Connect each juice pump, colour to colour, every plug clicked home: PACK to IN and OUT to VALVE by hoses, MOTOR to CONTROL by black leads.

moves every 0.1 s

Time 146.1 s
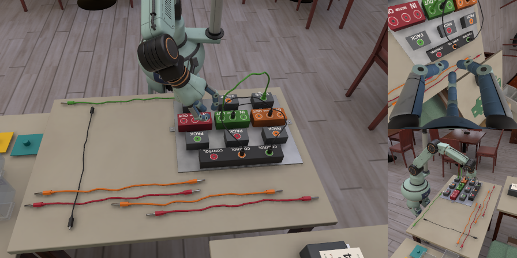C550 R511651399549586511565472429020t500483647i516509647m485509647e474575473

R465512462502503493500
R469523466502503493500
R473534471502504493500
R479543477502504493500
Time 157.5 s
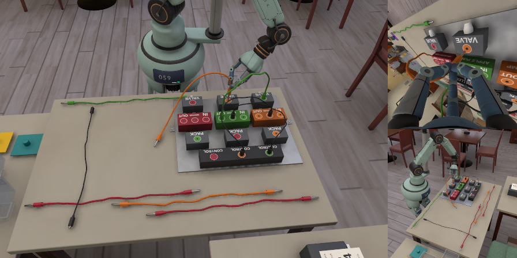C550 R540686469442578478568532434000t500492647i504503646m491507648e523572503

R501505500
R500504500
R500503500
R500503500
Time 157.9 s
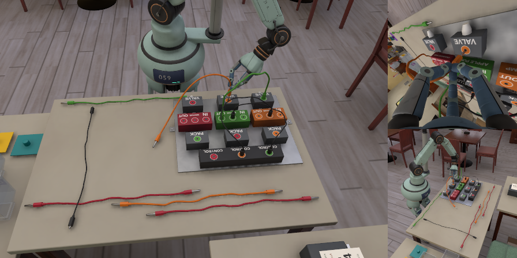C550 R540688469442578478568532434000t500492647i504503646m491507648e524573502

R500503500
R500504500
R499505500
R500506500
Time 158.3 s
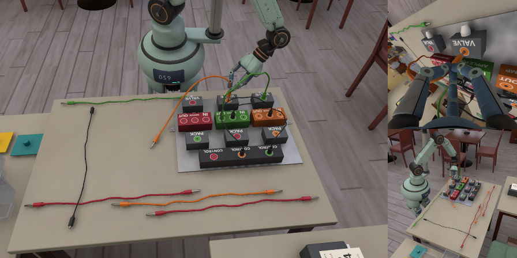C550 R540689469442578478568532434000t500492647i504502646m491507648e525574502

R500505500
R500503500
hold
hold
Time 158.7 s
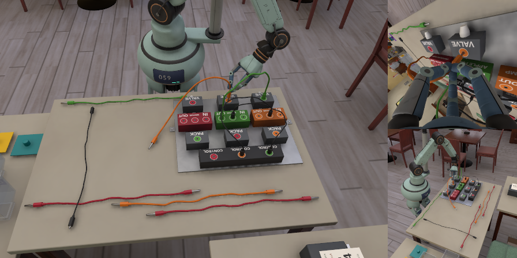C550 R540691469442578477568532434000t500492647i504502646m491507648e525575502

hold
hold
hold
hold
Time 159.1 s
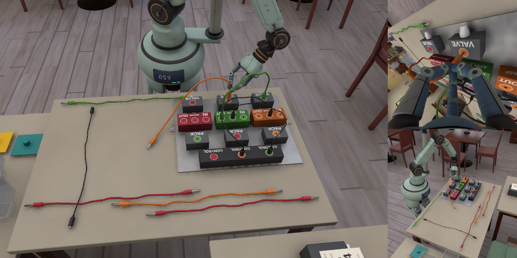C550 R540691469442578477568532434000t500492647i504502646m491507648e525575502

R499500499503500493500
R497499498505500486500t500504497i497498497m506495496
R495499498506500483500t500497499i505502500m499499498
R496500498507500483500t500493500i510505501m495501499
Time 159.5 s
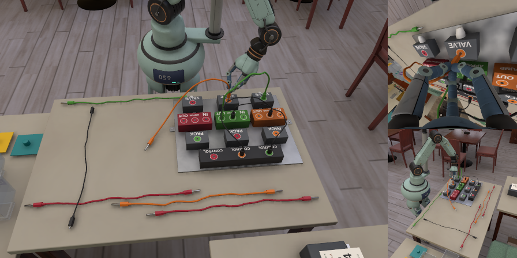C550 R539691469458589484573523436003t500490646i506503645m490506647e517569502

R497500498507500483500t500493500i509505501m495502499
R497500498507500483500t500494500m495502500
R496501498506500483500t500498500m498501500
R496502498506500483500
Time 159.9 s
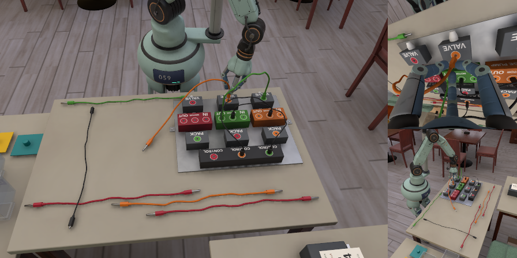C550 R538692468482598493578510438016t500483647i513507646m486508646e505563502

R496502498506500483500
R497502497506500485500
R498501498504500491500
R499501499501500497500
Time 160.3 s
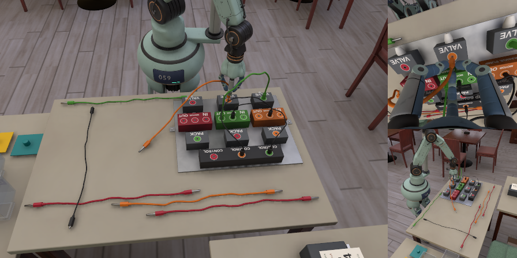C550 R538692468500600500578500438016t500484647i514508646m486508646e498561501

R500500500500500499500
hold
hold
hold
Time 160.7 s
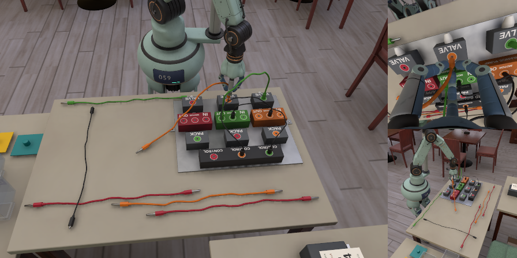C550 R538692468500600500578500438016t500484647i514508646m486508646e498560501

hold
hold
R499501501t500505500i496498500m504498500
R498501501
R498500500t500505500i496498500m504498500
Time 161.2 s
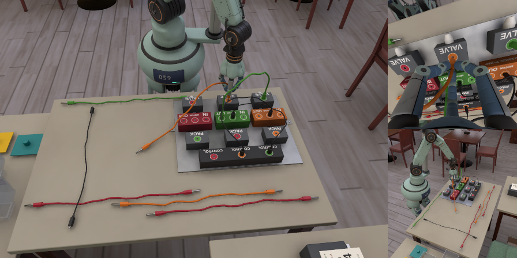C550 R537692468500600500579500438009t500488647i511506647m489506646e498560501

Rt500505500i496498500m504498500
Rt500505500i496498500m504498500
R500501500t500501499i499499499m501500499
R500506500t500510495i488493493m512493493
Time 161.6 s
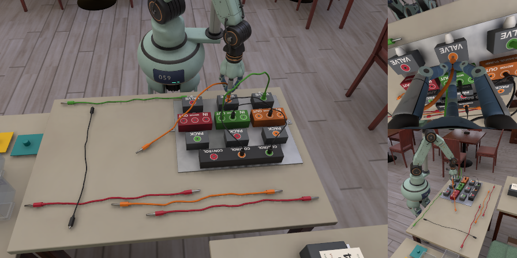C550 R537692468500600500579500438005t500490647i509505647m490506647e497560501

R500510500t500518490i479487485m521488486
R501512500t500523486i473484479m527485480
R501513500
R500515500t500521487
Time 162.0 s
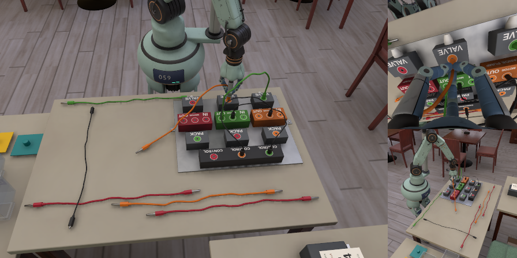C550 R537696468501600500579499438003t500492646i508505646m491506646e499562499

R500518500
R500517500i473485480
R499516501
R499517500
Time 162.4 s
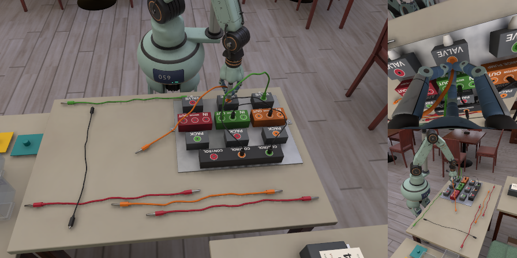C550 R537698468501600499579498438003t500492646i508504646m491505646e501563498

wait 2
R500512500t500519488i476487483m524487483
R500507500t500508494i487494492m512493492
R500503500t500495499i502502499m499501499
R499499500t500491501i507505501m494504501
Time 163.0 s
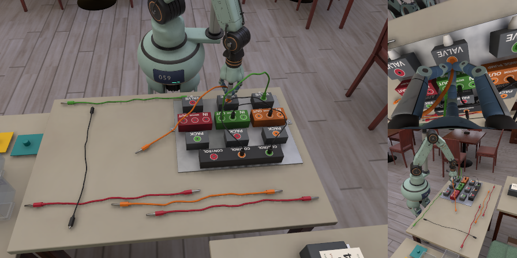C550 R538698468501600500579499438004t500490646i509504645m491505645e500563498

R499492500t500491501i508506501m493505501
R500483500t500494501m494503502
R500473500t500499500i502501501m498501501
R499464500
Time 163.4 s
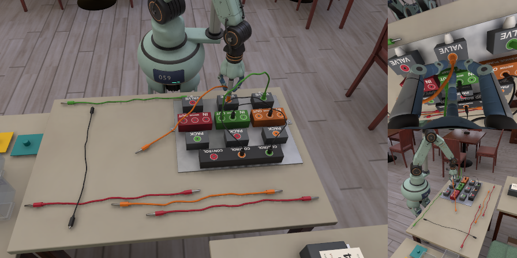C550 R537693468500600500578500438021t500482647i516509646m484509647e496560502

R498456499
R497452498500501500500
R493458495499504498500
R489469491497508495500
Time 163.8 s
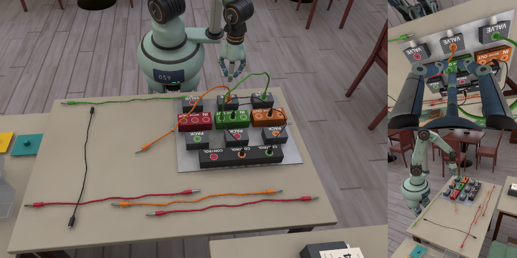C550 R535671467502600499577498436020t500482647i516509647m484509647e486553513

R486478488495514491500
R484485487494520489500
R481490484494524488500
R478494480495526488500
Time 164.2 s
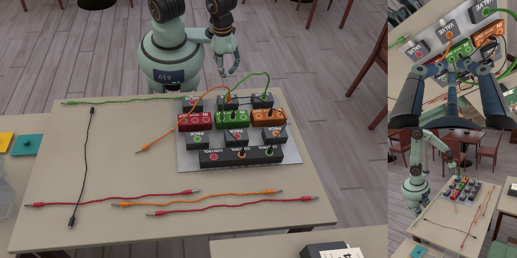C550 R529664461516598488555481418020t500482647i516509647m484509647e476550522

R476496478494528488500
R476496478494528489500
R475496479493528489500
R475497478493528489500
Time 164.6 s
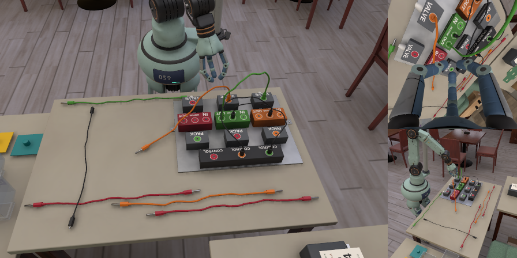C550 R520662452524593474518469406020t500482647i516509647m484509647e472549527

R473499477493528489500
R472502478494528490500
R471505479494528490500
R469509480494529491500
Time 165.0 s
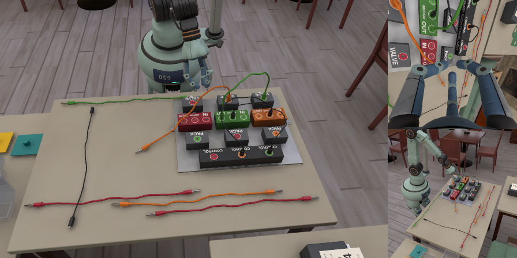C550 R507662440523585453466461414020t500482647i516509647m484509647e471549529

R466514481495530491500
R466518483496529492500
R464521483495529493500
R464523483494530494500
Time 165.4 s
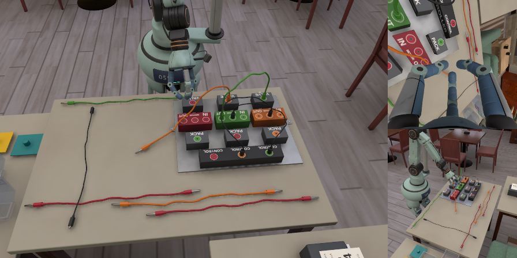C550 R494667432512580441432463437020t500482647i516509647m484509647e473550520

R463523482493530495500
R463524482493530496500
R464529483493530497500
R467534485492529499500
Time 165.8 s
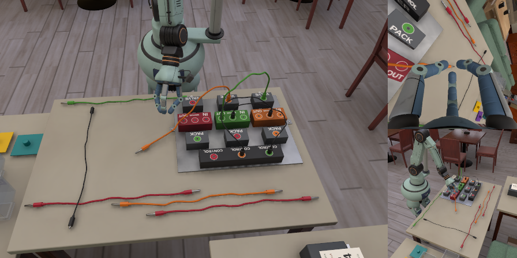C550 R475679423486573433408466483020t500482647i516509647m484509647e476556503

R474541488493526501500
R481545493494522503500
R489543496495517504500
R494537498497512504500
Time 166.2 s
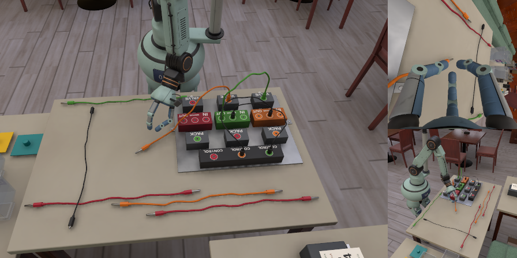C550 R465694420463566435408464515020t500482647i516509647m484509647e482571479

R498527499
R500519500
R500510500500500500500
R501503500
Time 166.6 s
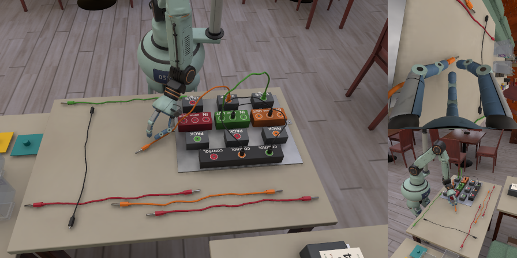C550 R464705420457564437410462523020t500482647i516509647m484509647e485579471

hold
hold
R498509496500505500500
R496518493500510500500
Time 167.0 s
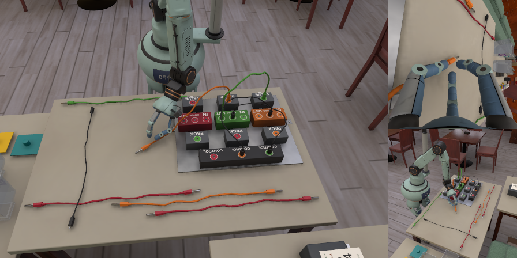C550 R463707419455564438411462526020t500482647i516509647m484509647e486581469

R497519493500510500500
R498516495500507500500
R498512498500504500500
R499509499
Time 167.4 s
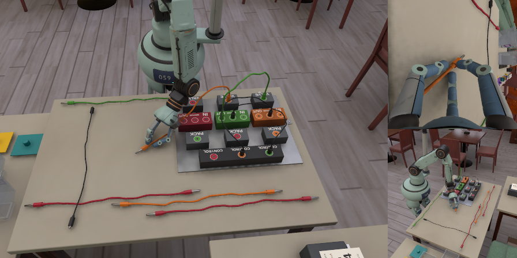C550 R462714417448564444415462535020t500482647i516509647m484509647e488588464

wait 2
Rt500498501
Rm499499500
R499502501t500503501i495497500m504496500
R499503501
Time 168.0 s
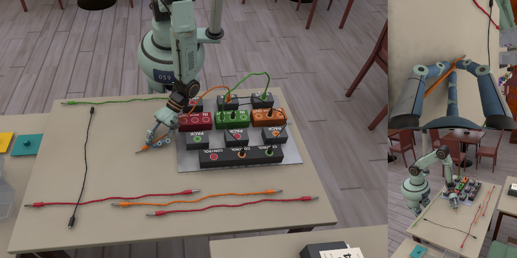C550 R462715417448564444415462536014t500486646i514508647m487508647e489589464

R499504501t500503501i495497500m504497500
R499504501t500504501i494497500m504497500
R499505501t500503501i499499499m504497500
Rt500504500m505496499
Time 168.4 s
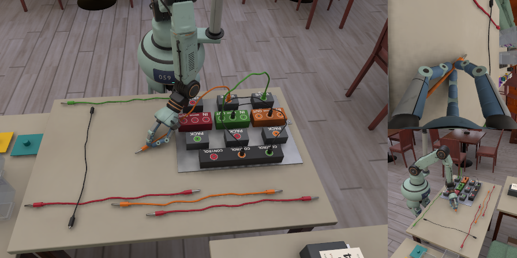C550 R462715417448564443415462536007t500491647i512507648m491508648e489590463

Rt500499500m506495499
Rt500505497i489494495m508493495
hold
R498501500
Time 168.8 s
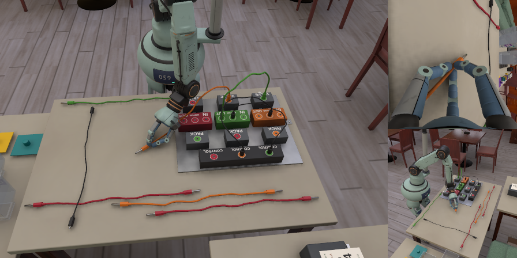C550 R462715417448564443415462536006t500491647i511506647m491507648e489590463

R498497500
R499492500
R499488501
R500484500
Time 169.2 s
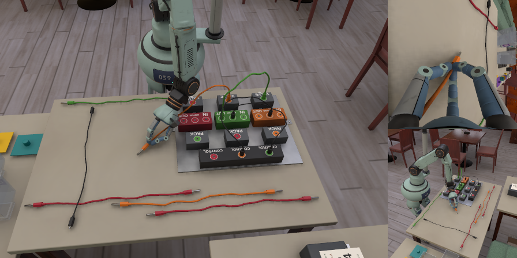C550 R462711417448564444415462535003t500491646i507503646m491507647e488586465

R500482500
R500488500
hold
hold
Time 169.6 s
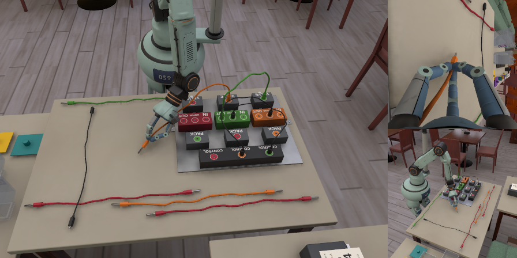C550 R462707417448564444415462535002t500491646i506503645m491507647e487582469

R500500500
hold
R501497500500500499500
R505484501499499494500
R510468503498497489500
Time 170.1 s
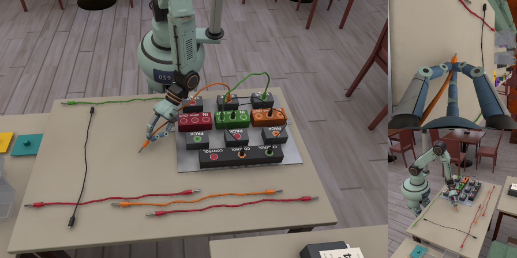C550 R463704417451566443413465535002t500491646i506503645m491507647e486579472

R513457505498496484500
R515452505498495482500
R516450504497494482500
R517452504497493483500
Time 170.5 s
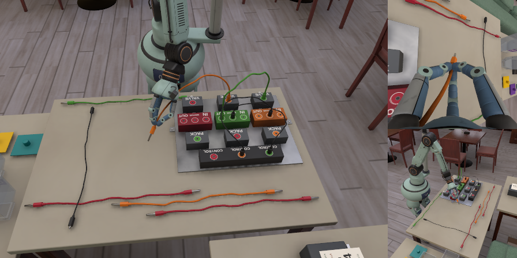C550 R470684419473573438405489529002t500491646i506503645m491507647e478560494

R522455506499491485500
R529459508501489486500
R537467509503487487500
R539476509505486489500
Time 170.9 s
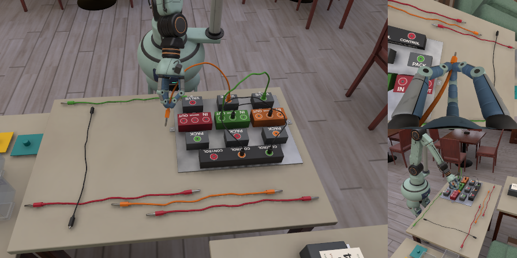C550 R483667423499577436401510514002t500491646i506503645m491507647e474551516

R530486507504489493500
R519492503503493496500
R515494501502494497500
R513494501502495498500
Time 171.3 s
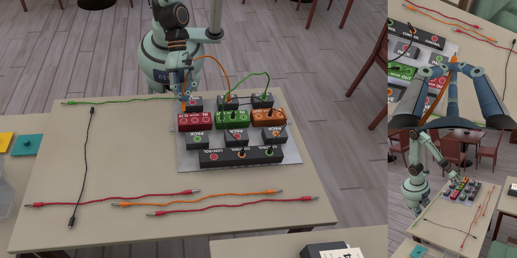C550 R493662425513579440401517502002t500491646i506503645m491507647e473550521

R511495503502496499500
R510496503503496499500
R511496502503496498500
R512495502502496498500
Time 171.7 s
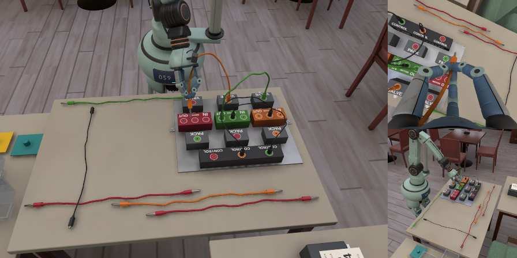C550 R498661426519581444402520496002t500491646i506503645m491507647e473550522

R522491502504492498500
R536485502507487497500
R545480501509483497500
R549479501510481498500
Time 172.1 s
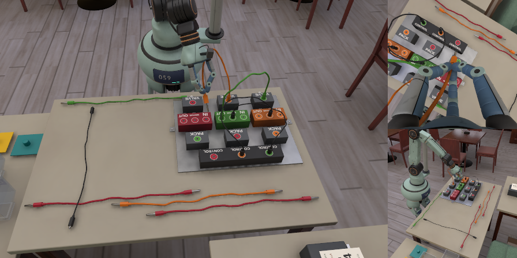C550 R512655428530585456405524481002t500491646i506503645m491507647e473550521

R550479501511480499500
R550479501511480501500
R550481503510480503500
R550483507509480504500
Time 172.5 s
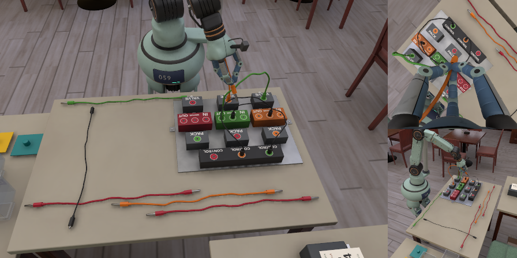C550 R533646429537591480413526458002t500491646i506503645m491507647e478552513

R551487510509480506500
R551491512509481508500
R551497514509482509500
R551503517509482511500
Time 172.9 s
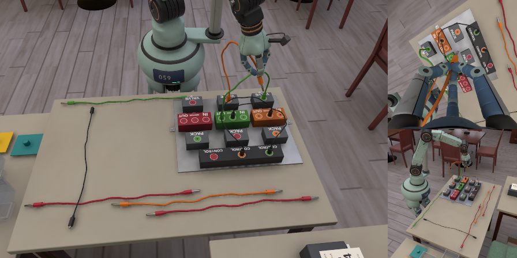C550 R553642435530596499424523440002t500491646i506503645m491507647e490558502

R542518518510485514500
R528536516511489518500
R514544512511493518500
R506545509510495517500
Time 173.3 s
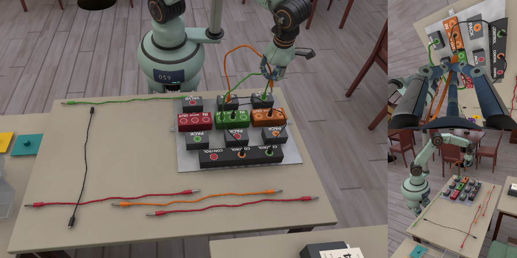C550 R568655443501598520432516428002t500491646i506503645m491507647e509571490

R501546506506498511500
R500550504502499505500
R499545501
R499537500
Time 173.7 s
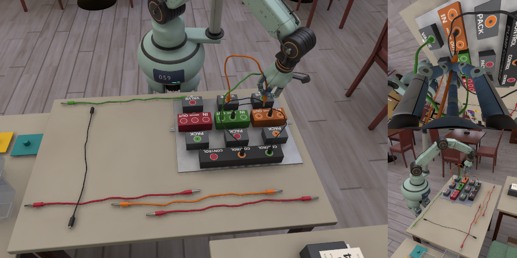C550 R568675445489596526433512427002t500491646i506503645m491507647e517581484

R499528500
R500519500
R500510500
R500504500
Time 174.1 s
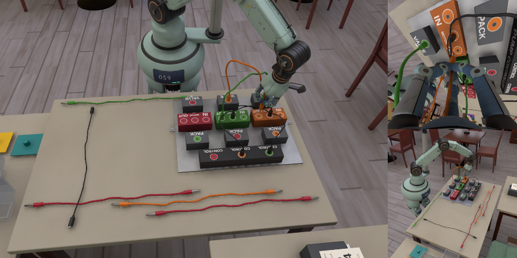C550 R568684445490596525433512427002t500491646i506503645m491507647e519584482

R500501500
hold
hold
hold
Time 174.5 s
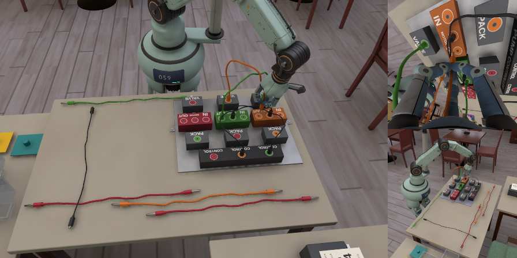C550 R568685445490596525433512427002t500491646i506503645m491507647e519584482

R500500501496500501500
R500501501492500502500
R500502502491500502500
R500503502492500502500
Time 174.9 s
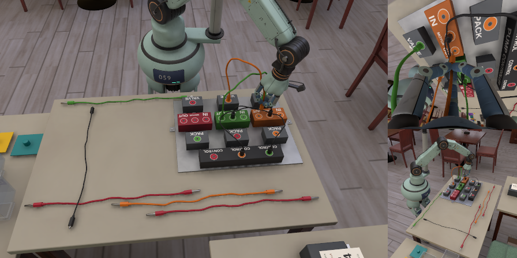C550 R567685445487598515432503426002t500491646i506503645m491507647e519582485

R500505501495500502500
R500505500
R500504500
R500504500t500507497i494497496m509493494
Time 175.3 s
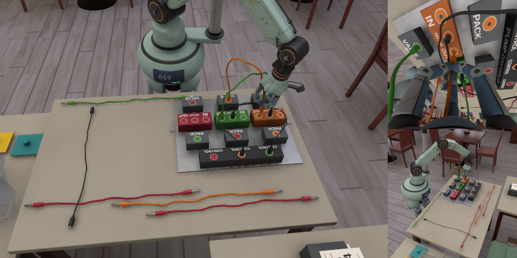C550 R567687445486598512433499426002t500491646i506503645m491507647e519581486

R500504500i493496496m510492494
R500503500
R500504500t500505497i495497497m508493495
R500506500
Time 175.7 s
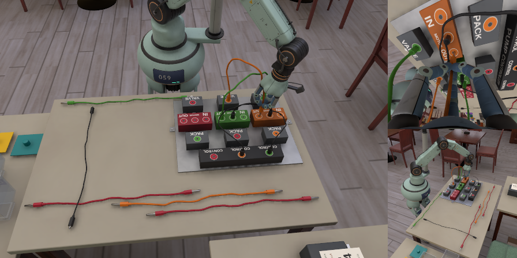C550 R568688445486598512433499426002t500491646i506503645m491507647e520582485

R500508500
R500509500t500505498
hold
hold
